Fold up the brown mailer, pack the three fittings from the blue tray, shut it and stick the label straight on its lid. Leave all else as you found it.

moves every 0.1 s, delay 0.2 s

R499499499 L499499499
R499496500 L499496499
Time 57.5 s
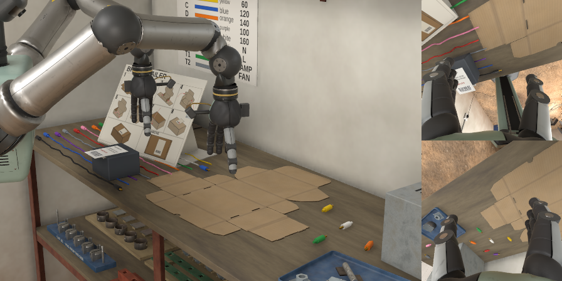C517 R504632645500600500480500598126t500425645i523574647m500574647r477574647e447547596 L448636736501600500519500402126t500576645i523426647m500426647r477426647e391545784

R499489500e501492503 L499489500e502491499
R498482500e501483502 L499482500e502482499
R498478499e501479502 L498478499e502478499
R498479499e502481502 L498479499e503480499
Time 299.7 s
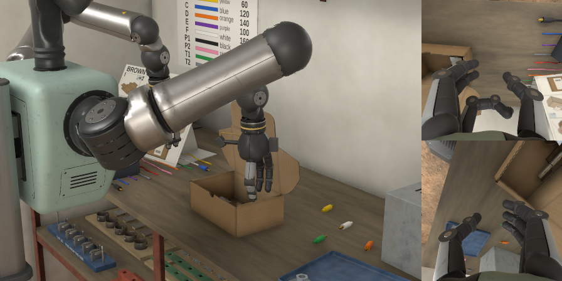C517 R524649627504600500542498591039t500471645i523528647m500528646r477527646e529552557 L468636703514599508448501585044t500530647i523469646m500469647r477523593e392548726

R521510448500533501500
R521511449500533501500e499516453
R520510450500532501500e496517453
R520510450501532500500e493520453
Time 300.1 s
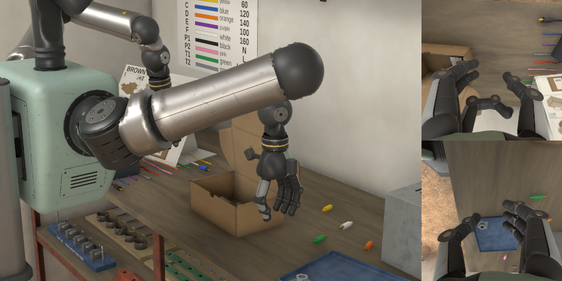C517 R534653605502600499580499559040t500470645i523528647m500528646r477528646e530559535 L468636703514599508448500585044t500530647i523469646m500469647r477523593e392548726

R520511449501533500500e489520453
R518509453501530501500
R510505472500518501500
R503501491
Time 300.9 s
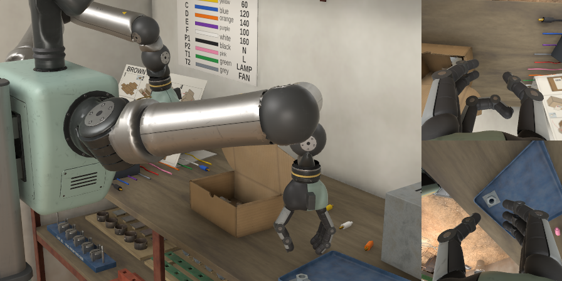C517 R544658581500600500600500509040t500470645i523528647m500528646r477528646e525569513 L469636703514599508448500585044t500530647i523469646m500469647r477523593e392548726

R500510500500499500500
R500520501
R500524502500499500500
R500522502
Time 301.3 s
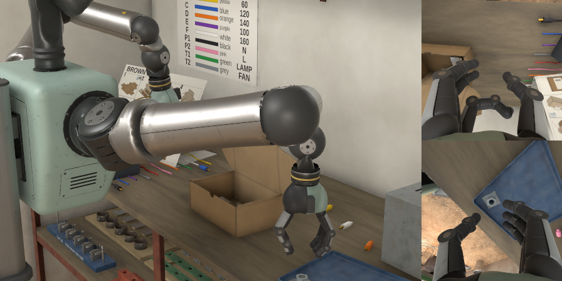C517 R544663581500600500599500510040t500470645i523528647m500528646r477528646e526571514 L468636703514599508448500585044t500530647i523469646m500469647r477523593e392548726

R500519501
R499516500
R499513500
R499511500
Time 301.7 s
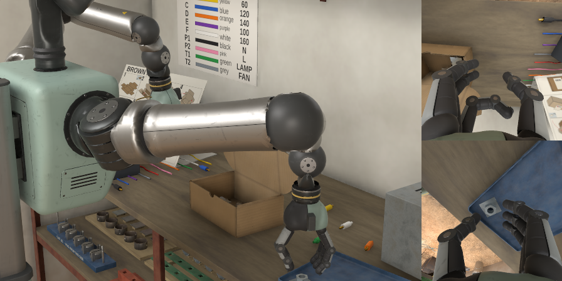C517 R544671582500600499599500511040t500470645i523528647m500528646r477528646e527573515 L469636703514599508448500585044t500530647i523469646m500469647r477523593e392548726

R499510500
R499509500
R499505499
hold
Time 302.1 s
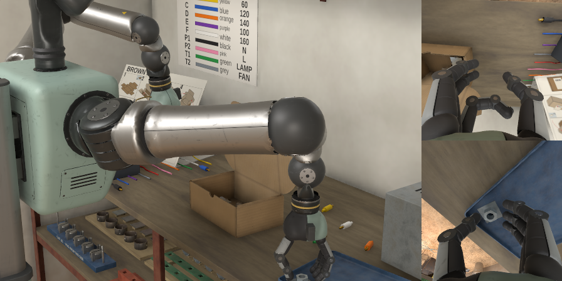C517 R544677582500600500599500511040t500470645i523528647m500528646r477528646e528576517 L468636703514599508448500585044t500530647i523469646m500469647r477523593e392548726

hold
hold
R499499500500499500500
hold
Rt500504500i500497500m500497500r500497500
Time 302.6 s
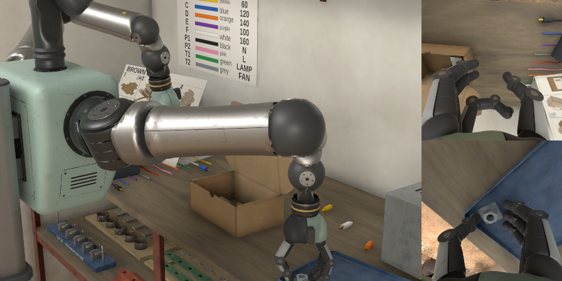C517 R544678582500600500599500511040t500470645i523528647m500528646r477528646e528576516 L468636703514599508448500585044t500530647i523469646m500469647r477523593e392548726

Rt500505500i500495500m500495500r500495500
Rt500505500
Rt500505500i500495500m500496500r500495500
Rt500505500i500495500m500496500r500495500
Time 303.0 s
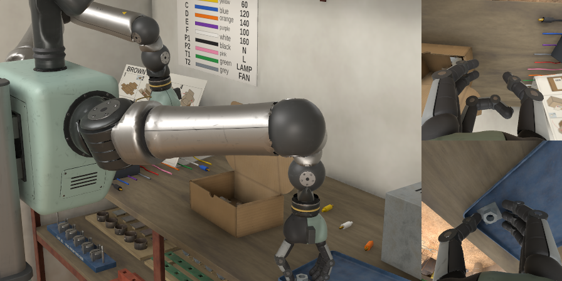C517 R544678582500600500599500512034t500473645i523525646m500525646r477525646e528576517 L468636703514599508448500585044t500530647i523469646m500469647r477523593e392548726

Rt500505500i500495500m500496500r500495500
Rt500501500i500495500m500501500r500495500
Rt500499500i500495500m500501500r500495500
Ri500495500r500495500
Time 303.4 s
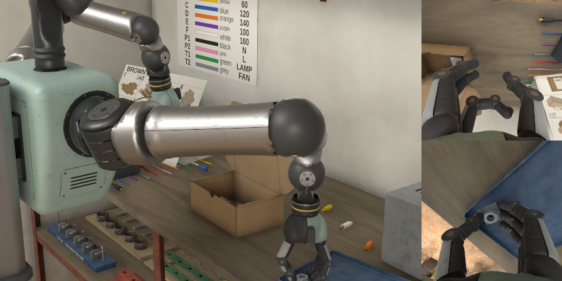C517 R544678582500600500599500512027t500477645i523519646m500522647r477519646e528576517 L468636703514599508448500585044t500530647i523469646m500469647r477523593e392548726

Ri500495500r500495500
Ri500495500r500495500
Ri500495500r500495500
Ri500500499r500495500
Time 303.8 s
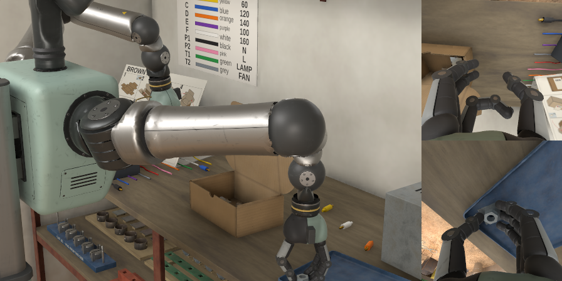C517 R544678582500600500599500512028t500476645i523514647m500523647r477513647e528576517 L468636703514599508448500585044t500530647i523469646m500469647r477523593e392548726

Ri500501500r500495500
Rr500495500
Rt500503499i500499500m500499500r500498499
Rt500509497i500495498m500496499r500497498
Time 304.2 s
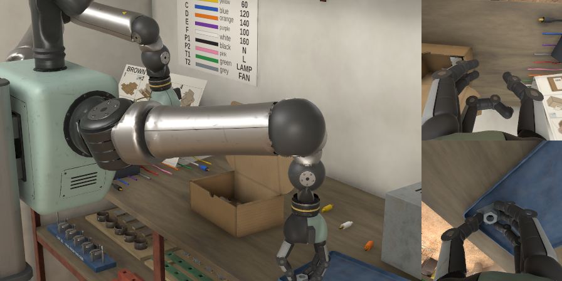C517 R544677582500600500599500512029t500476645i523513647m500523647r477509647e528576516 L468636703514599508448500585044t500530647i523469646m500469647r477523593e392548726

Rt500511497i500494498m500495499r500497498
Rt500511497m500495499r500496498
Rt500513496i500493497m500494498r500495498
Rt500515495i500491497m500492498
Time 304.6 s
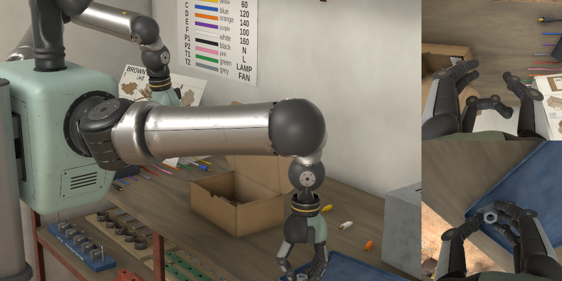C517 R544678582500600500599500512027t500477645i523514647m500522647r477507646e528576516 L468636703514599508448500585044t500530647i523469646m500469647r477523593e392548726

Rr500495498
Rt500516494
Ri500490496r500495497
R499499500t500514495i500491497r500498499
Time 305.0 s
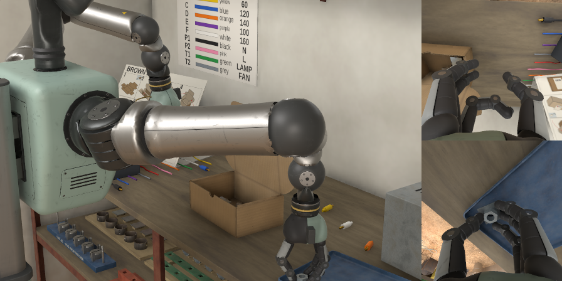C517 R544677582500600500599500512026t500478645i523514647m500522647r477504645e528576516 L468636703514599508448500585044t500530647i523469646m500469647r477523593e392548726

R499494500
R499487500
R498482502500499500500
R498478504500496500500
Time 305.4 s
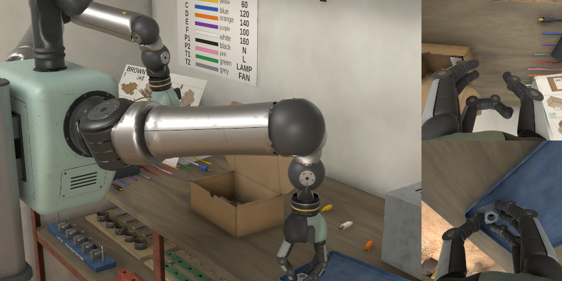C517 R544676582500600500599500512026t500479645i523515648m500523647r477501643e528575516 L469636703514599508448500585044t500530647i523469646m500469647r477523593e392548726

R496473507500492500500t500515494i500489496m500491497r500499500
R495469511500489500500t500517493i500487495m500489496r500498499
R494465514500486500500t500519492i500486494m500488496r500497499e501482511
R494465514500484500500e500480512
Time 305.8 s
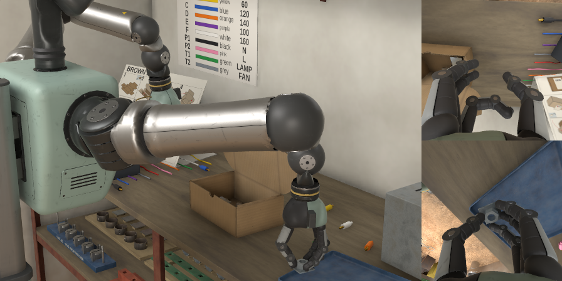C517 R543666584500600500598500520026t500479645i523515648m500523647r477501643e527572516 L468636703514599508448500585044t500530647i523469646m500469647r477523593e392548726

R496477509500489500500
hold
hold
hold
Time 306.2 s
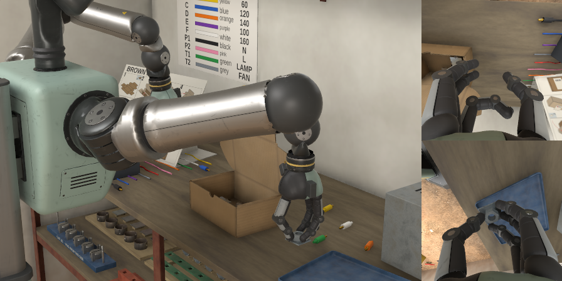C517 R542655589500600500593500537026t500479644i523515648m500523647r477498643e527566519 L468636703514599508448500585044t500530647i523469646m500469647r477523593e392548726

R499499500
hold
R498499501
R498499501
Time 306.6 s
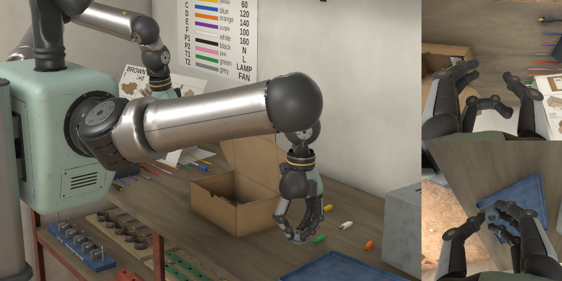C517 R542655589500600500593500537026t500479644i523515648m500523647r477498642e527566519 L469636703514599508448500585044t500530647i523469646m500469647r477523593e392548726

R498499501
hold
hold
hold
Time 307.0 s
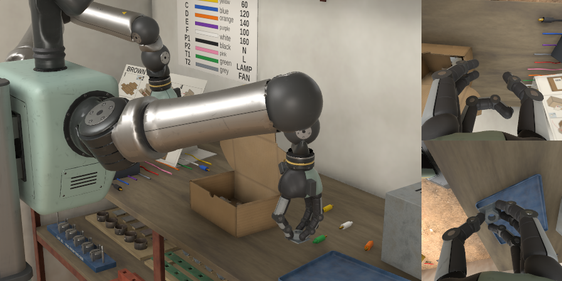C517 R542655589500600500593500537026t500479644i523515648m500523647r477498642e527566520 L468636703514599508448500585044t500530647i523469646m500469647r477523593e392548726

R492495515500489499500
R485492530499479499500
R482491537498475499500
R482491537499474499500e503477540
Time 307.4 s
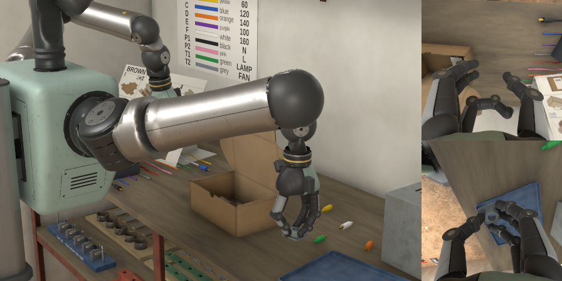C517 R539653595501600500586499551026t500479644i523515648m500523647r477498642e529563526 L469636703514599508448500585044t500530647i523469646m500469647r477523593e392548726

R483491535500474499500e499474539
R483490534500474499500e498479539
R483491534499475499500e498486539
R482491535499474499500e497488540
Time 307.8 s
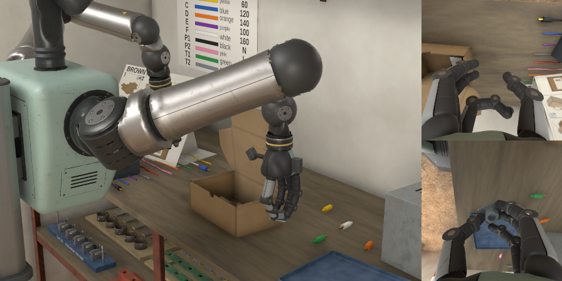C517 R532650611503600499560499580026t500479644i523515648m500523647r477498642e530554542 L468636703514599508448500585044t500530647i523469646m500469647r477523593e392548726

R482492536498474499500e495489541
R482492537497475499500e493489544
R481493537496475499500e489489547
R480494537496475499500e486490549
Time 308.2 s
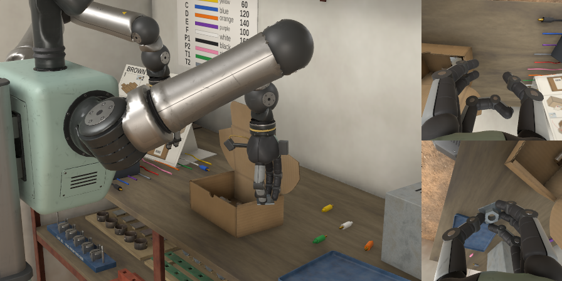C517 R525647627505600496525502597026t500479644i523515648m500523647r477498642e527549561 L468636703514599508448500585044t500530647i523469646m500469647r477523593e392548726

R479495538495475499500e482492551
R479495538494475499500e478494552
R479496538494475499500e474495552
R480497537494476499500e471497549
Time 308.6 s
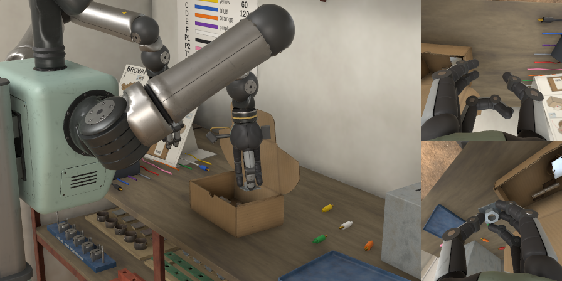C517 R516645644509599491487510599026t500479644i523516648m500523647r477498642e520544582 L468636703514599508448500585044t500530647i523469646m500469647r477523593e392548726

R483502533495479499500e473502544
R487510527496482499500e477507537
R493520518497487499500
R498528510498492499500
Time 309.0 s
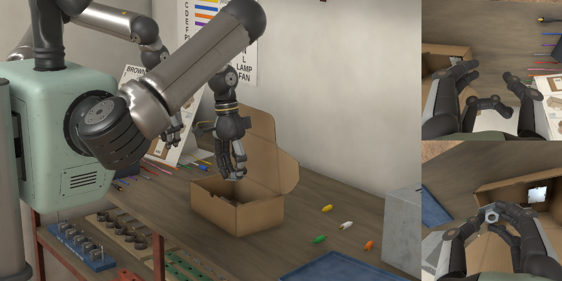C517 R509646659514598486457519588026t500479644i523516648m500523647r477498642e509545601 L468636703514599508448500585044t500530647i523469646m500469647r477523593e392548726

R503536504499496500500
R507540500
R507538497
R506532496
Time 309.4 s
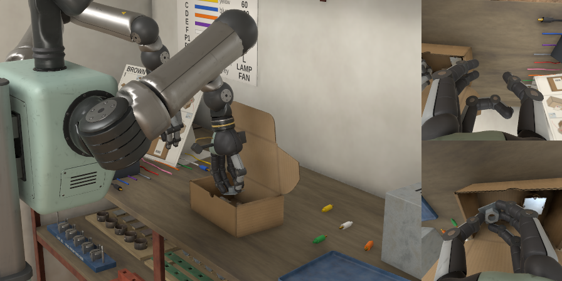C517 R510661662515598484450521584026t500479644i523516648m500523647r477498642e508554609 L468636703514599508448500585044t500530647i523469646m500469647r477523593e392548726

R504524496
R504518496
R504514497
R503512496
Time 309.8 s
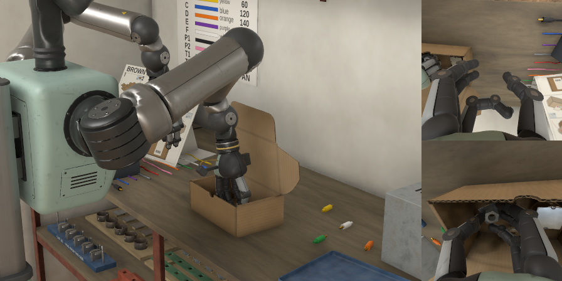C517 R513673661515598485450521584026t500479644i523516648m500523647r477498642e511562610 L468636703514599508448500585044t500530647i523469646m500469647r477523593e392548726

R502507497
hold
hold
hold
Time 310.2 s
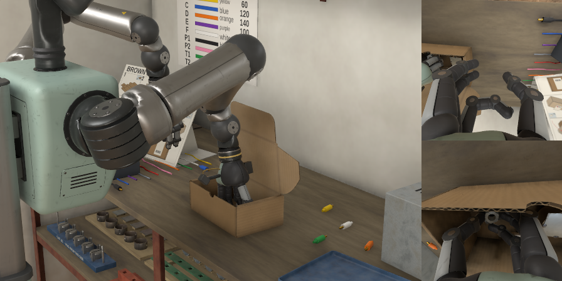C517 R514677661515598485450521584026t500479644i523516648m500523647r477498642e512564610 L468636703514599508448500585044t500530647i523469646m500469647r477523593e392548726

R499499499500499500500
Ri500486494m500488496r500501500
Rt500513495i500492496m500492497r500507502
R500499498t500502499i500502498m500498499r500519504
Rt500494501i500509499m500502500r500520504
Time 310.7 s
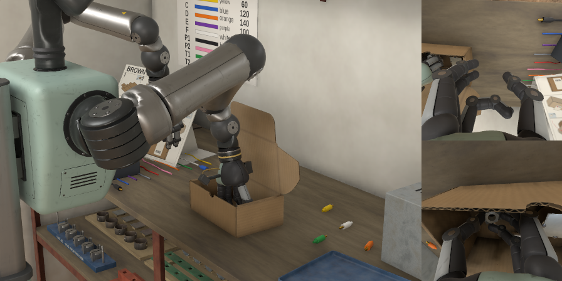C517 R513677661515598485449521584026t500479644i523516648m500523647r477500643e512564610 L468636703514599508448500585044t500530647i523469646m500469647r477523593e392548726

Rt500492501i500510499m500503500r500521502
Rt500491501r500514501
Rt500495500i500504500
Rt500498500
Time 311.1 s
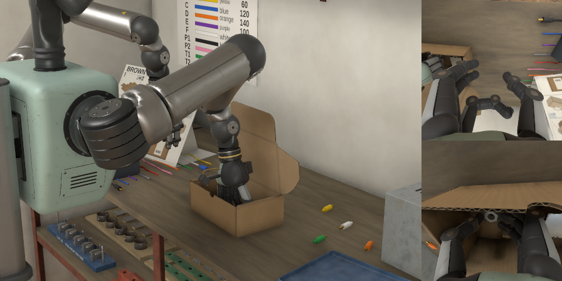C517 R514677661515598485449521584034t500474645i523525646m500526647r477523647e512564610 L468636703514599508448500585044t500530647i523469646m500469647r477523593e392548726

Rr500501500
hold
Rt500501500
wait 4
R501500497
hold
hold
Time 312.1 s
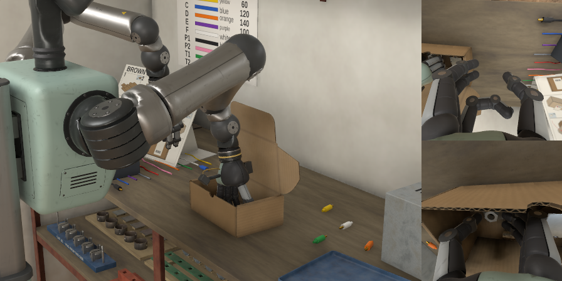C517 R514677661515598485449521584036t500472645i523526646m500526647r477526647e512564610 L468636703514599508448500585044t500530647i523469646m500469647r477523593e392548726

hold
R496481500
R492462502
R491454503
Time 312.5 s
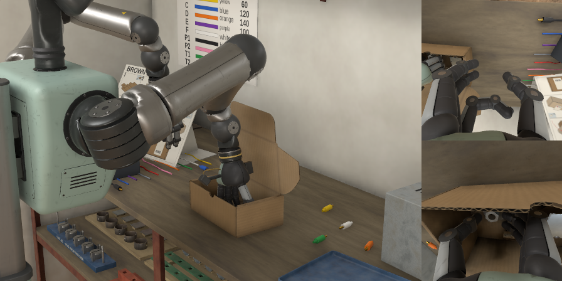C517 R514676660515598485449521584036t500473645i523526646m500526647r477526647e512562610 L468636703514599508448500585044t500530647i523469646m500469647r477523593e392548726

R490456501
R492459499502500501500e495475490
R496464497503500502500
R499478496
